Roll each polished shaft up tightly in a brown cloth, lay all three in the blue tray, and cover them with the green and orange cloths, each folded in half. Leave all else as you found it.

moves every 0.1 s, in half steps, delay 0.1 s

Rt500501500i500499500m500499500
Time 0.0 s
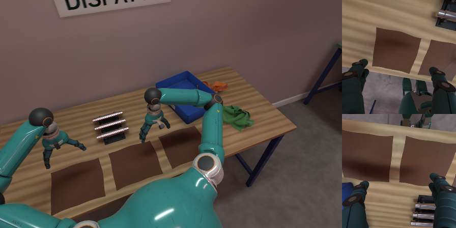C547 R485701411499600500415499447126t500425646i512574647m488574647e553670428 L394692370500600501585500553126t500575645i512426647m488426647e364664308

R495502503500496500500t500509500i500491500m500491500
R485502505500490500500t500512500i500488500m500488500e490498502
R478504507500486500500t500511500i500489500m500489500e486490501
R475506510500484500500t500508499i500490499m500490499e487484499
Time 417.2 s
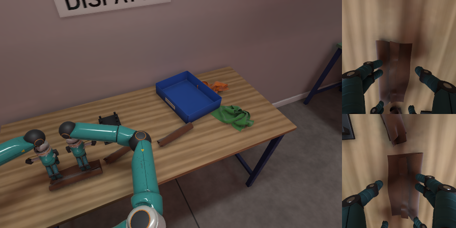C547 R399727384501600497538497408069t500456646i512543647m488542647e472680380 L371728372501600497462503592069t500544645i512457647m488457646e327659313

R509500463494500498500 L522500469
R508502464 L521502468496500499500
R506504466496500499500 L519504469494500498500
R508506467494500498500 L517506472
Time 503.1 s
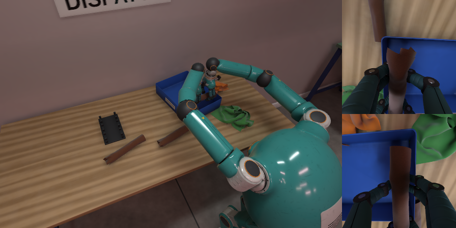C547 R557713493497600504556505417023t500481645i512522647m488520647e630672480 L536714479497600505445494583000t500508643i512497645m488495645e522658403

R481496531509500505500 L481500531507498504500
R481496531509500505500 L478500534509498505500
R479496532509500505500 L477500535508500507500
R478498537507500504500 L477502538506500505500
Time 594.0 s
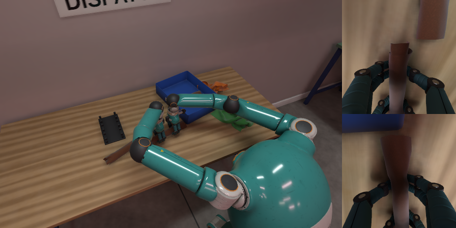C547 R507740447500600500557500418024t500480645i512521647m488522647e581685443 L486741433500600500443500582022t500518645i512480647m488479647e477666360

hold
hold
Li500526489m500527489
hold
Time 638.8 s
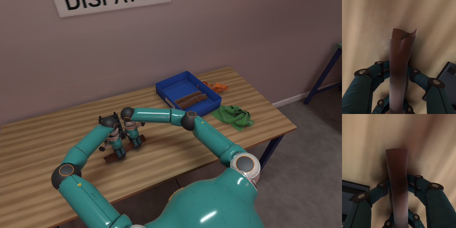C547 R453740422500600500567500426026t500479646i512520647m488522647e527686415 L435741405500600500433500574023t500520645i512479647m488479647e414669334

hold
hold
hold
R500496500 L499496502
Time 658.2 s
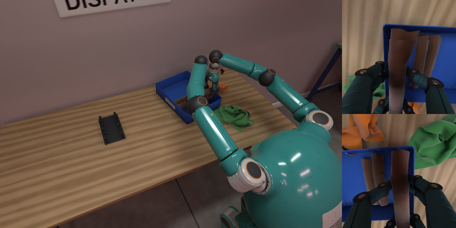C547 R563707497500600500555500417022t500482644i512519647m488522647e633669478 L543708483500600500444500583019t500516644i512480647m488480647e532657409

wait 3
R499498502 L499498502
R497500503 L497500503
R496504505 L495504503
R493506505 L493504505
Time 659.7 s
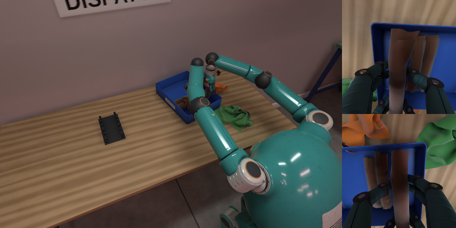C547 R559714502499600500556500417022t500482644i512519647m488522647e627672475 L539715487500600500444500583019t500516644i512480647m488480647e536663413

R496520507 L493520508
R496522507 L495520506
R495524506 L495522506
R496524505 L495524506
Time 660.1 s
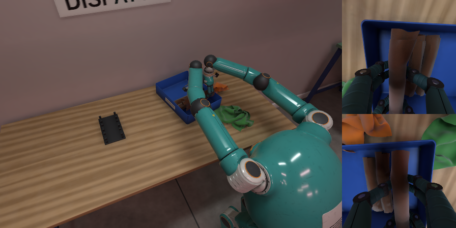C547 R558719503499600500556500417022t500482644i512519647m488522647e625674474 L537720489500600500444500583019t500516644i512480647m488480647e537666414

R498524506 L496524505
R499524504 L497524503
R500526500 L499524502
R501526498 L500524500
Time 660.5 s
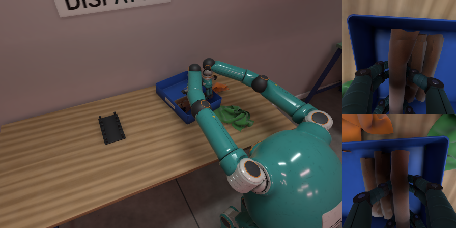C547 R557725504499600500556500417022t500482644i512519647m488522647e625678474 L537726490500600500444500583019t500516644i512480647m488480647e538670415

R501524498 L501522498
R503522497 L501522496
R502522494 L502520494
R504520495 L502518494
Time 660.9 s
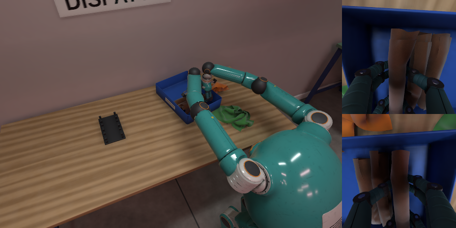C547 R557730504500600500556500417022t500482644i512519647m488522647e626680475 L537731490500600500444500583019t500516644i512480647m488480647e537672415

R505518494 L504516495
R505516494 L504516495
R505514494 L502514494
R504512493 L504512493
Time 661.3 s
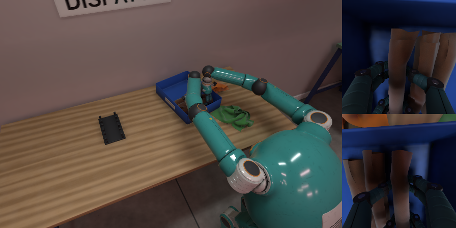C547 R558735503499600500556500417022t500482644i512519647m488522647e628684476 L538737489500600500444500583018t500516644i512480647m488480647e534674414

R504510493 L504510493
R505508494 L502506494
R505506494 L504504495
R504504495 L503502497
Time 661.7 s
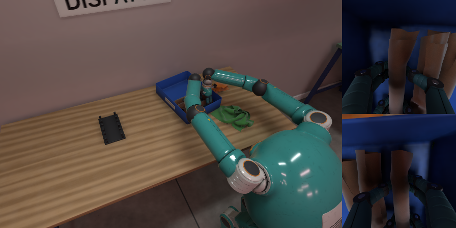C547 R559738502499600500556500417022t500482644i512519647m488522647e629685477 L538739488500600500444500583018t500516644i512480647m488480647e532674413

hold
hold
hold
R501502498t500529485i500475489m500472488 L501500498m500526489
Rt500520491i500483493m500481492 Lt500483492i500517493m500518493
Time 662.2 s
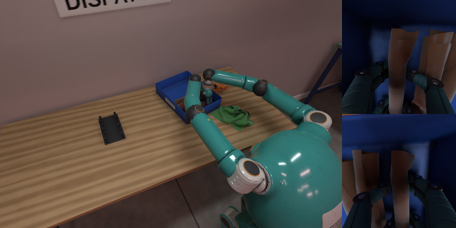C547 R559739502500600500556500417022t500482644i512519647m488522647e630686477 L539740488500600500444500583018t500516644i512480647m488480647e532675413

Rt500501499i500500498m500497498 L498498499t500501499i500501498m500501498
Rt500488501i500511500m500509499 Lt500515502i500490500m500490500
Rt500486501i500513500m500510500 Lt500516502i500488500m500488500
Rt500486501i500513500m500511500 Lt500515501i500488500m500488500
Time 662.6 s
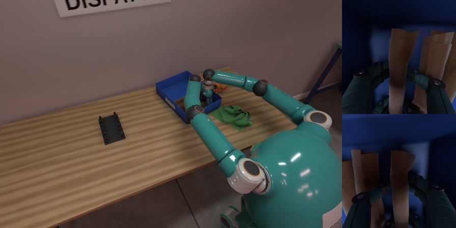C547 R559739502500600500556500417032t500475645i512523646m488525646e630686477 L538740487500600500444500583032t500525645i512476647m488475647e532674413

Rt500493500i500506500m500505500 Lt500507500i500494500m500494500
Rt500499500 Lt500501500i500498500m500499500
Li500501500
Rm500499500
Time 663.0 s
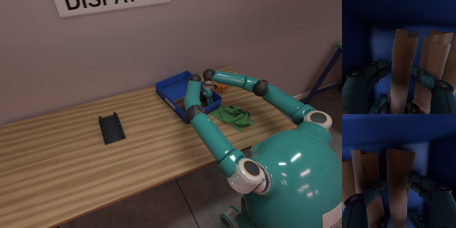C547 R559739501500600500556500417049t500466645i512532646m488532646e630686477 L538740487500600500444500583049t500534645i512468647m488468647e532675413

Rt500503500i500498500m500497500
Rt500506499i500494499m500494499
Rt500508498i500493499m500493499
Rt500506499
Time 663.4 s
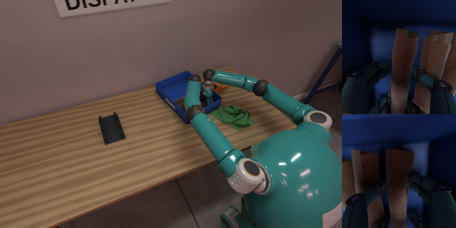C547 R559739501500600500556500417041t500470645i512529646m488529646e630686477 L538740487500600500444500583047t500533646i512468647m488468647e532675413

Rt500503500i500497500
hold
Rt500500501m500500501
hold
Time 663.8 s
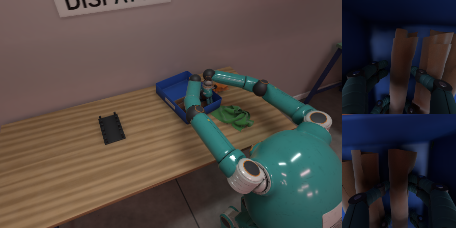C547 R559739501500600500556500417034t500474644i512525646m488525646e630686477 L538740487500600500444500583047t500533646i512468647m488468647e532675413

Ri500500501
Rm500499500
hold
Ri500499500
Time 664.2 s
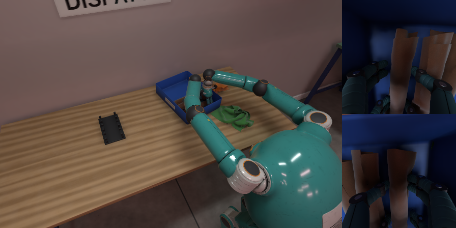C547 R559739501500600500556500417034t500474645i512524646m488525646e630686477 L538740487500600500444500583047t500533646i512468647m488468647e532675413

hold
hold
hold
hold
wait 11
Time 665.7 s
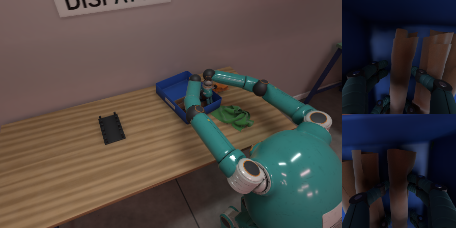C547 R559739501500600500556500417034t500474645i512524646m488525646e630686477 L538740487500600500444500583047t500533646i512468647m488468647e532674413

hold
hold
hold
hold
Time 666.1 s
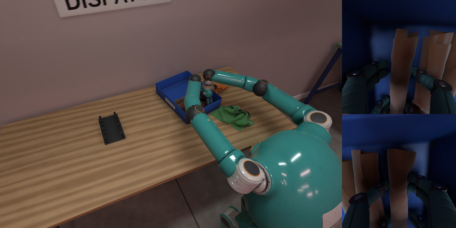C547 R559739501500600500556500417034t500474645i512524646m488525646e630686477 L538740487500600500444500583047t500533646i512468647m488468647e532674413

hold
hold
hold
hold
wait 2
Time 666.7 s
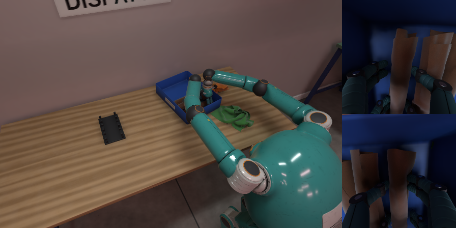C547 R559739501500600500556500417034t500474645i512524646m488525646e630686477 L538740487500600500444500583047t500533646i512468647m488468647e532674413

hold
hold
hold
hold
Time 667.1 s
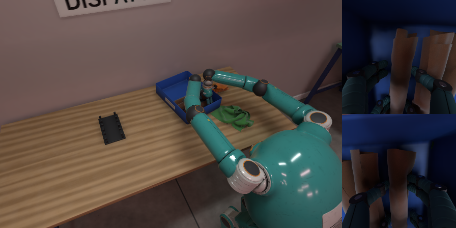C547 R559739501500600500556500417034t500474645i512524646m488525646e630686477 L538740487500600500444500583047t500533646i512468647m488468647e532674413

hold
hold
hold
hold
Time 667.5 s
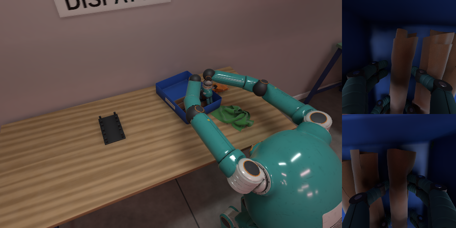C547 R559739501500600500556500417034t500474645i512524646m488525646e630686477 L538740487500600500444500583047t500533646i512468647m488468647e532674413

hold
hold
hold
hold
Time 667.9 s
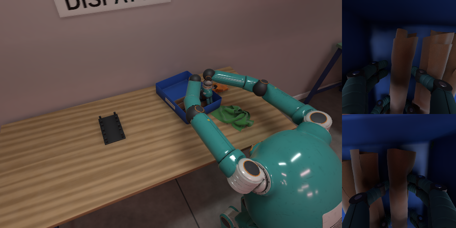C547 R559739501500600500556500417033t500474645i512524646m488525646e630686477 L538740487500600500444500583047t500533646i512468647m488468647e532674413

hold
hold
hold
hold
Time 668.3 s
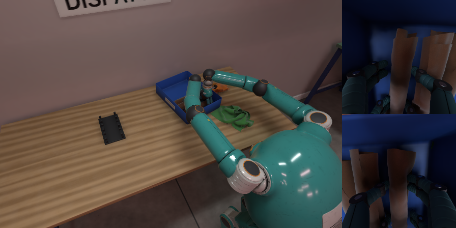C547 R559739501500600500556500417033t500474645i512524646m488525646e630686477 L538740487500600500444500583047t500533646i512468647m488468647e532674413

hold
hold
hold
hold
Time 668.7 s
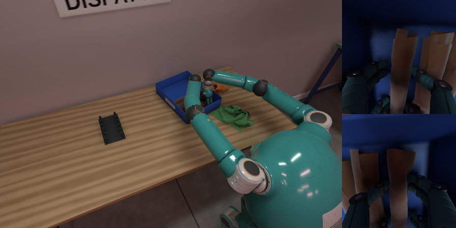C547 R559739501500600500556500417033t500474645i512524646m488525646e630686477 L538740487500600500444500583047t500533646i512468647m488468647e532674413

hold
hold
hold
hold
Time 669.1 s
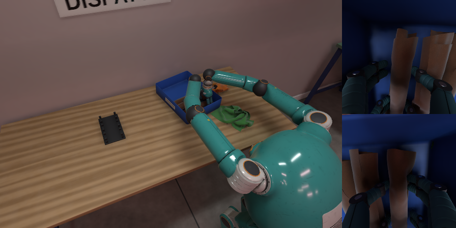C547 R559739501500600500556500417033t500474645i512524646m488525646e630686477 L538740487500600500444500583047t500533646i512468647m488468647e532674413

L501500498
R501500498t500499500i500502500m500501500
R501498498502500501500t500496500i500505500m500504500e505492504 L500498500502500501500
Rt500493500i500508500m500507500
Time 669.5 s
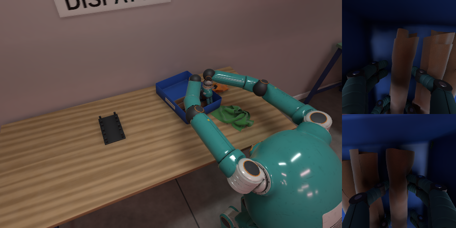C547 R559739501499600501556501417036t500473645i512525646m488526646e630685478 L539740487500600501444499583047t500533646i512468647m488468647e532674412

R500498500502500501500i500507500m500507500 L500498500502500501500
L501500498
hold
hold
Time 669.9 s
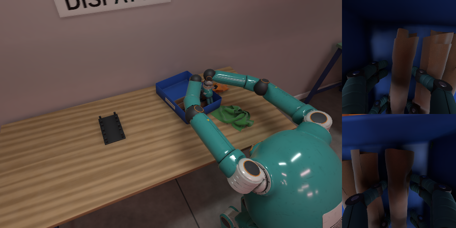C547 R559739501499600501556502417048t500467645i512532646m488532646e631685478 L539740487499600501444498583047t500533646i512468647m488468647e531674412

hold
hold
hold
hold
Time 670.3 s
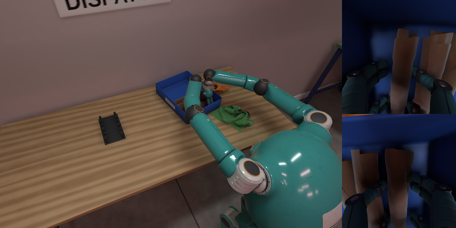C547 R559739501499600501556502417048t500467645i512532646m488532646e631685478 L539739487499600501444498583047t500533646i512468647m488468647e531674412

hold
hold
hold
hold
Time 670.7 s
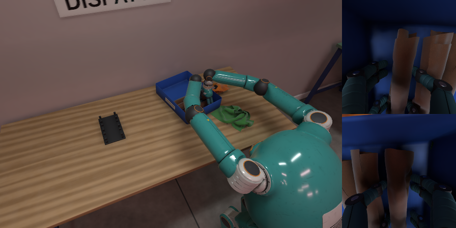C547 R559739501499600501556502417048t500467645i512532646m488532646e631685478 L539739487499600501444498583047t500533646i512468647m488468647e531674412

R500492500502500501500 L500494500502500501500
R500486500504500501500 L499486502503500503500
R500482500506500502500 L499480502506500502500
R499484502506498505500 L499480502506500502500
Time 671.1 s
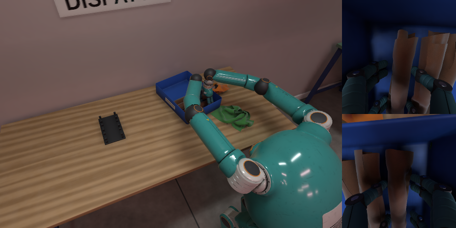C547 R559736501498600504556504417048t500467645i512532646m488532646e632684478 L539737487498600504444496583047t500533646i512468647m488468647e530672411

R499482502506500505500 L499482502506500505500
R499482502508500507500 L500484500508500507500
R499484502509500505500 L500484500509500505500
R499488502509500505500 L499484502509500505500
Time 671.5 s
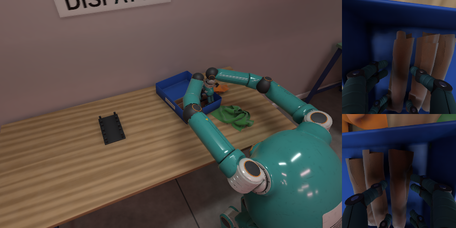C547 R559732502494599510556512418048t500467645i512532646m488532646e635682480 L538733488494599509444489582047t500533646i512468647m488468647e527668409

R499492502508500507500 L497490503510500506500
R497496503508500507500 L499496504510500506500
R496498507509500505500 L496500507508500507500
R493502508509500505500 L495502509506500505500
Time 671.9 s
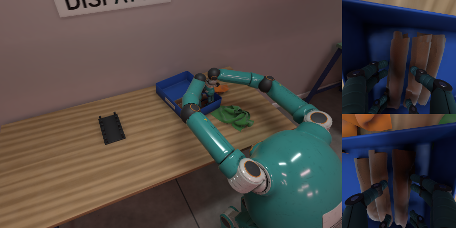C547 R558731503489598516555519419048t500467645i512532646m488532646e637682481 L538732489489598516445480581047t500533646i512468647m488468647e525666407

R495504509506500505500 L493504508507500504500
R495504509505500504500 L493504508506500502500
R495502506 L495502506503500503500
R496500505502500501500 L495498506
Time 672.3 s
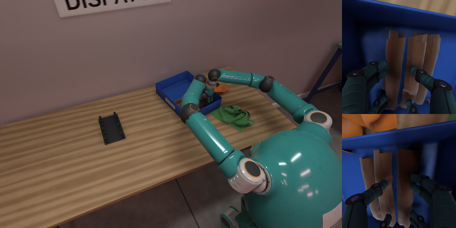C547 R557732505487597520554524419048t500467645i512532646m488532646e638683481 L536732490487597520446476580047t500533646i512468647m488468647e525666407

R496498505 L496496507502500501500
R496496507502500501500 L496496507502500501500
R493496508504500501500 L496496507503500503500
R493496508 L495496509
